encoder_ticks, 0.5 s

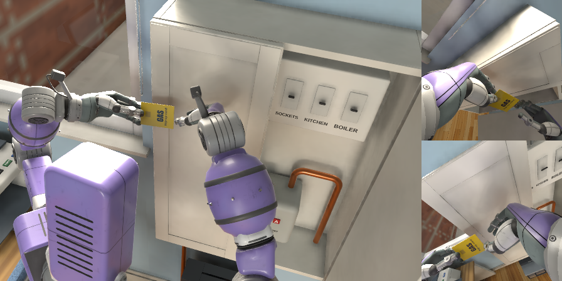R joints 148 6 -57 73 -77 74 -91, 387 201 454, -34 75 -56, 94 31 -16, 24, tips 15 28 125, 21 66 125, 4 66 125, -15 124 114. L joints 24 90 83 126 102 -91 136, 311 294 431, 70 -71 -10, -65 -69 32, 0, tips 15 -43 124, 22 -53 125, 6 -52 125, -13 -47 121. Torso joints 434. Camera 42 -436 1031, 41 63 -66, 87 -49 7
3733,2112,1395,2874,1172,2890,1014,24,15,28,125,21,66,125,4,66,125,-15,124,114,2325,3075,2997,3483,3204,1009,3600,0,15,-43,124,22,-53,125,6,-52,125,-13,-47,121,434

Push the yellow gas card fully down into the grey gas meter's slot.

3766,2045,1386,2802,1217,2950,1071,24,15,28,125,21,66,125,4,66,125,-15,127,113,2324,3076,2997,3483,3205,1009,3601,0,15,-67,111,20,-40,119,5,-41,119,-13,-46,121,434
